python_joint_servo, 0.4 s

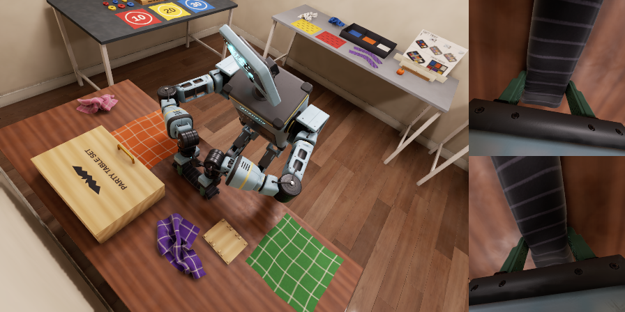R joints 117 22 -79 93 82 -98 -19, 537 -74 18, 0 -1 -100, 100 -2 0, 64. L joints 117 22 -80 92 83 -97 -22, 540 75 19, 0 -1 -100, -100 2 0, 65. Torso joints 273. Base. Camera 1048 412 1005, -58 -29 -76, -63 75 19
right.servo_j([2.039, 0.380, -1.384, 1.619, 1.433, -1.715, -0.329])
right.gripper.move(0.064)
left.servo_j([2.050, 0.387, -1.393, 1.610, 1.452, -1.693, -0.384])
left.gripper.move(0.065)
torso.move(0.273)
base.move(0.000, 0.000, 0.000)

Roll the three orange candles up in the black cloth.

right.servo_j([2.060, 0.377, -1.366, 1.619, 1.453, -1.740, -0.326])
right.gripper.move(0.062)
left.servo_j([2.071, 0.385, -1.376, 1.609, 1.472, -1.718, -0.382])
left.gripper.move(0.061)
